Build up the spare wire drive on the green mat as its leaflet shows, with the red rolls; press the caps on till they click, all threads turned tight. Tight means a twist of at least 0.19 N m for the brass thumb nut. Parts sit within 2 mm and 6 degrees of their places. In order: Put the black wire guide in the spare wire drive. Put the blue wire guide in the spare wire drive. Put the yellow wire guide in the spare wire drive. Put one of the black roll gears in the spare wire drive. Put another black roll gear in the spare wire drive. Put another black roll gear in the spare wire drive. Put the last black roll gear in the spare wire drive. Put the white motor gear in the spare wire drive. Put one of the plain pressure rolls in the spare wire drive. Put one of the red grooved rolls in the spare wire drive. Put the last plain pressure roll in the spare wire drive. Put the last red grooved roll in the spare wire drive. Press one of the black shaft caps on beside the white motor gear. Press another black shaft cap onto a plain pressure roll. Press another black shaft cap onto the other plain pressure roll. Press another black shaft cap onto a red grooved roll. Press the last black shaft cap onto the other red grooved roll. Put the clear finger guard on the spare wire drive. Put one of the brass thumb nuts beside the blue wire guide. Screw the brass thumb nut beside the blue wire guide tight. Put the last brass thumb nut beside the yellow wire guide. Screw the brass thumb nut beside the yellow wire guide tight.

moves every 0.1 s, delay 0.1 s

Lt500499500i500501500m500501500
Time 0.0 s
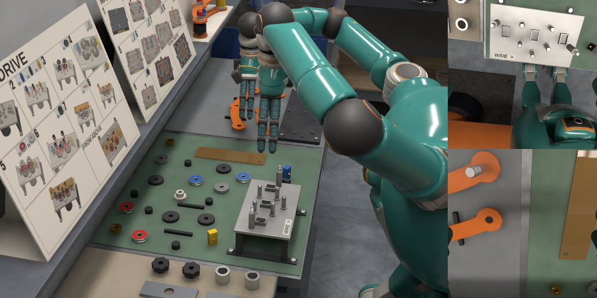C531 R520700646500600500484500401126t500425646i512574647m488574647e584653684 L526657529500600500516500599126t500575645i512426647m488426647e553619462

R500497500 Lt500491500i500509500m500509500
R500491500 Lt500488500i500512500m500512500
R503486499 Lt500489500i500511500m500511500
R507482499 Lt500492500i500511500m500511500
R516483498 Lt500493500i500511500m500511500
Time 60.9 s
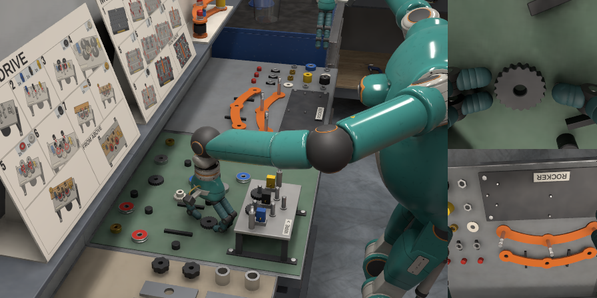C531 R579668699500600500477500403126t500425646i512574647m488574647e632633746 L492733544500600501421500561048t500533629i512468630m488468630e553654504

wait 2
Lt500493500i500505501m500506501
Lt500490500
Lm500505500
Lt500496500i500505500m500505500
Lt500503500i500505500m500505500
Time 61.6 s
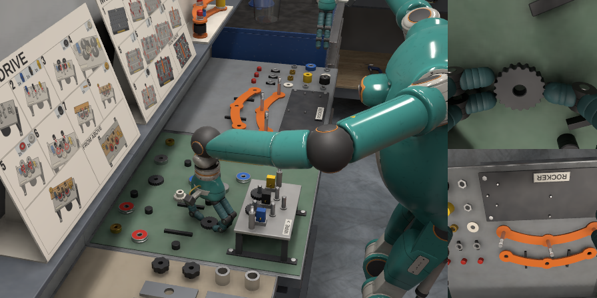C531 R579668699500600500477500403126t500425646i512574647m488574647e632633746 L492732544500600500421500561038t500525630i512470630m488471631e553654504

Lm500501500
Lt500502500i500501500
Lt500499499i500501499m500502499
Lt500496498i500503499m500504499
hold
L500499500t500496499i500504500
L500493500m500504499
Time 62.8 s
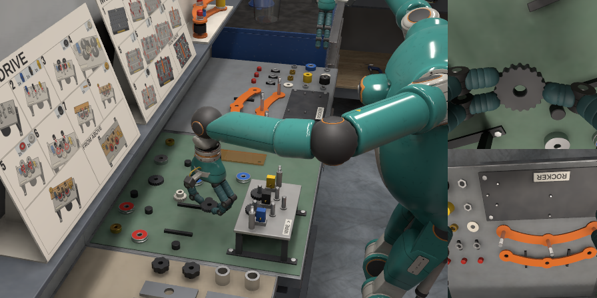C531 R579668699500600500477500403126t500425646i512574647m488574647e632633746 L493717544500600501421500561034t500525629i512474630m488474630e555649503

L519466492
L529476487
L540482482500499500500e533479473
L547488478
L549493477500499499500
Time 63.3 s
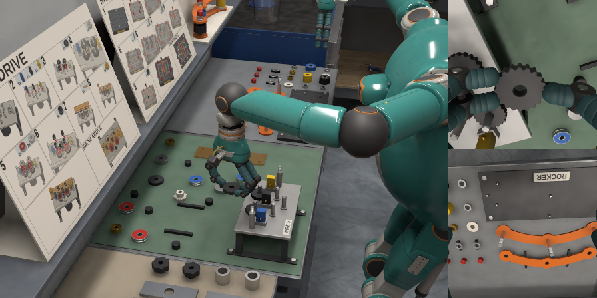C531 R579668699500600500477500403126t500425646i512574647m488574647e632633746 L508702537499600500420499560034t500525629i512474630m488474630e566638492

L546498479
L537500483
L525503488
L515507494
L507507497
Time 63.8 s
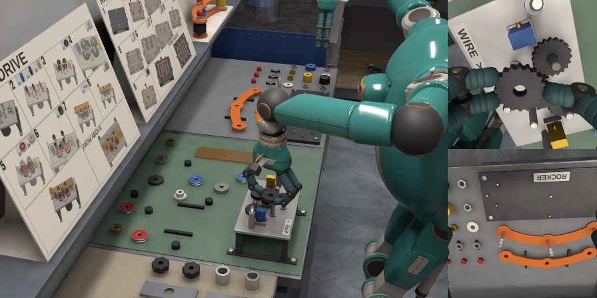C531 R579668699500600500477500403126t500425646i512574647m488574647e632633746 L528702527500600501420500560034t500525629i512474630m488474630e586630482

hold
hold
hold
L499501501
hold
L499503501
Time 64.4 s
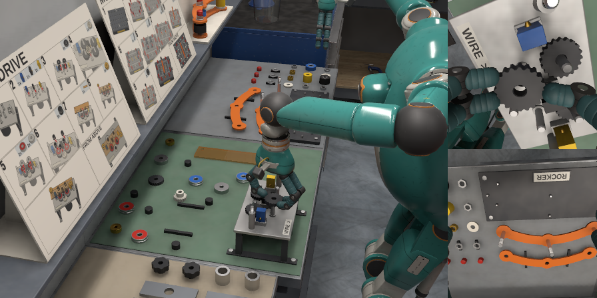C531 R579668699500600500477500403126t500425646i512574647m488574647e632633746 L529703527500600501420500560034t500525629i512474630m488474630e587630481

L499504501
L500505500
L500505500
L500505500
L500506500
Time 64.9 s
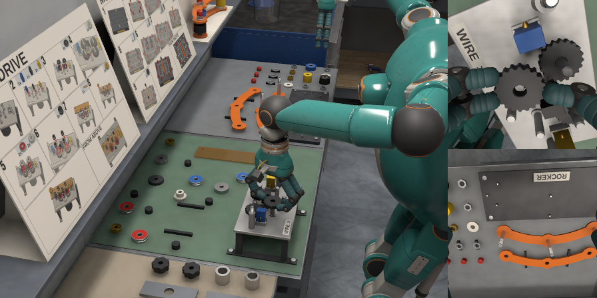C531 R579668699500600500477500403126t500425646i512574647m488574647e632633746 L529705527501600501420500560034t500525629i512474630m488474630e586631481

L500506500
L500505500
L499505500
L499505500
L500504500
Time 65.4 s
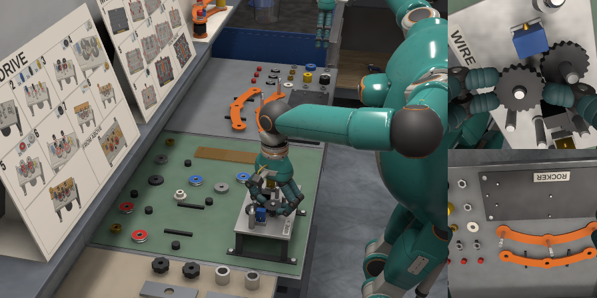C531 R579668699500600500477500403126t500425646i512574647m488574647e632633746 L529708527501600501420500560034t500525629i512474630m488474630e586632482

hold
hold
hold
Lt500498499i500502499m500502499
Lt500499500i500501500m500501500
Lt500502500i500499500m500498500
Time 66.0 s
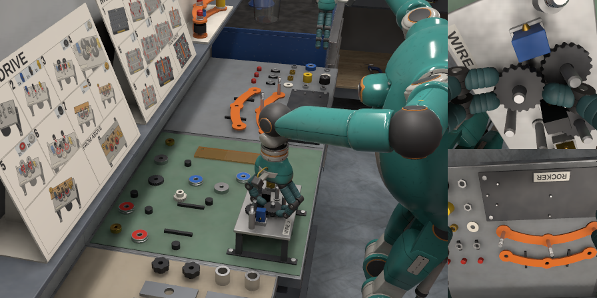C531 R579668699500600500477500403126t500425646i512574647m488574647e632633746 L529709528500600501420500560034t500525629i512474630m488474630e586632482

Lt500503500i500497500m500497500
hold
Lt500503500
hold
hold
L500496500
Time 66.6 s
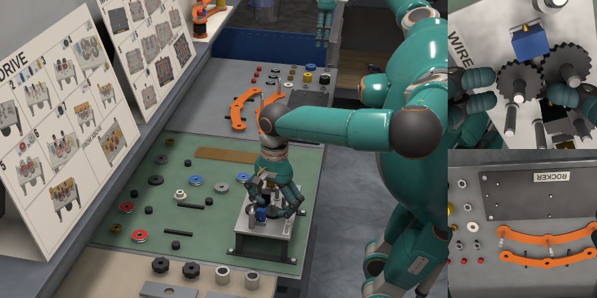C531 R579668699500600500477500403126t500425646i512574647m488574647e632633746 L529709527500600501420500560041t500529629i512471630m488471630e586632482

L500490500
L500485500
L500484500
L500488500t500501500
L500494500
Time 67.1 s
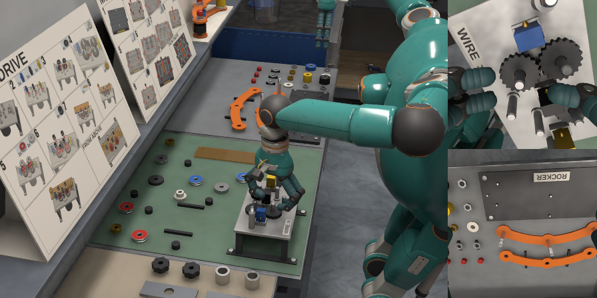C531 R579668699500600500477500403126t500425646i512574647m488574647e632633746 L529704527500600501420500560041t500529629i512471630m488471630e587631481

hold
hold
L500494500499500501500t500504502i500496502m500496502
L499488501499501501500t500507508i500488513m500487513
L494484506499503502500t500514515i500488515m500487515
